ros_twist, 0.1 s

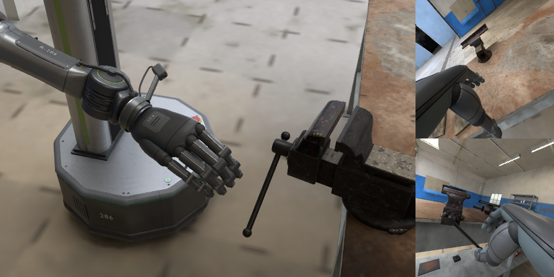R 493 -679 884, 68 -2 -73, 60 -55 58, 53, tips 18 21 147, 25 91 149, 5 91 149, -15 93 145, -33 95 130. L 729 265 995, 0 0 -100, -100 0 0, 114, tips 18 13 147, 25 -124 148, 5 -124 149, -15 -125 145, -33 -123 122. Camera 645 -1293 1521, -21 72 -66, 96 27 -1

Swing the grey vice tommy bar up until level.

right_twist: {linear: {x: 0.057, y: -0.036, z: -0.046}, angular: {x: 0.03, y: -0.22, z: -0.21}}
right_gripper: {position: 0.055}
right_thumb: {thumb_x: 0.000, thumb_y: 0.000, thumb_z: 0.000}
right_index: {index_x: 0.000, index_y: 0.000, index_z: 0.000}
right_middle: {middle_x: 0.000, middle_y: 0.000, middle_z: 0.000}
right_ring: {ring_x: 0.000, ring_y: 0.000, ring_z: 0.000}
right_little: {little_x: 0.000, little_y: 0.000, little_z: 0.000}
left_twist: {linear: {x: 0.000, y: 0.000, z: 0.000}, angular: {x: 0.00, y: 0.00, z: 0.00}}
left_gripper: {position: 0.114}
left_thumb: {thumb_x: 0.000, thumb_y: 0.000, thumb_z: 0.000}
left_index: {index_x: 0.000, index_y: 0.000, index_z: 0.000}
left_middle: {middle_x: 0.000, middle_y: 0.000, middle_z: 0.000}
left_ring: {ring_x: 0.000, ring_y: 0.000, ring_z: 0.000}
left_little: {little_x: 0.000, little_y: 0.000, little_z: 0.000}
